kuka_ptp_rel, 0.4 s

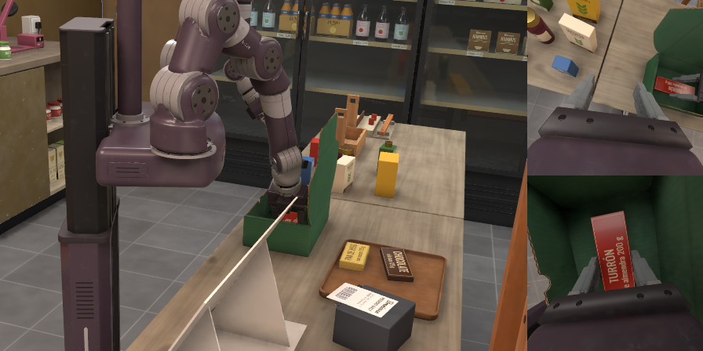R joints -41 22 89 51 110 12 45, 337 108 849, 16 40 -90, 92 -38 0, 55. L joints 56 31 13 135 109 40 0, 341 366 1018, 62 -16 -77, -26 -96 -1, 70. Torso joints 814. Base. Camera 65 -1439 1510, 12 94 -32, 99 -11 6

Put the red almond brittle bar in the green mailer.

R: PTP_REL {A1 0.08, A2 0.60, A3 -0.75, A4 0.45, A5 0.26, A6 0.10, A7 -0.37}
R: GRIP(72.4)
L: PTP_REL {A1 -0.03, A2 -0.01, A3 -0.16, A4 0.09, A5 -0.06, A6 -0.03, A7 0.12}
